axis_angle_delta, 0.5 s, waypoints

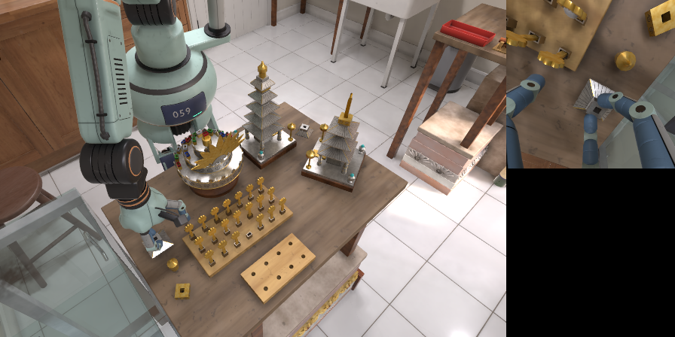R 447 -226 41, -1 3 -100, 13 -99 -3, 56, tips 0 -70 146, 16 9 147, -17 10 148. Base. Camera 856 -201 655, -57 31 -76, 51 86 -3

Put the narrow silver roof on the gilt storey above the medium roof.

position: -6.2 3.9 15.7; rotation: 0.20 -0.07 0.98 13.1; gripper: 4.1; thumb: 0.0 0.0 0.0; index: -1.0 -0.1 -0.4; middle: 1.1 -0.1 -0.4
